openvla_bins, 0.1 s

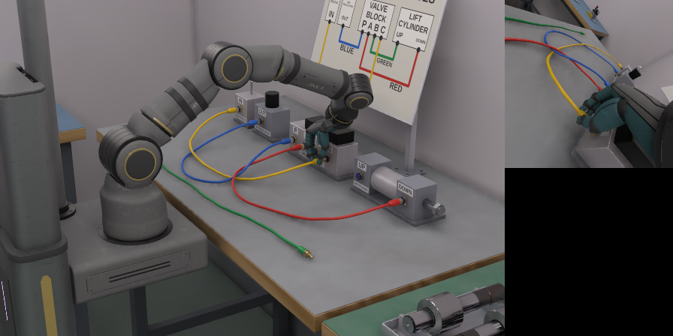R 153 -21 1894, 0 93 38, -61 -30 74, 6, tips 15 30 104, 21 49 106, 6 49 106. Base. Camera 1617, -1 -92 -38

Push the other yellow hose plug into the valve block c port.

129 128 130 128 128 128 0 128 129 128 127 127 128 128 127 128 128 128 128
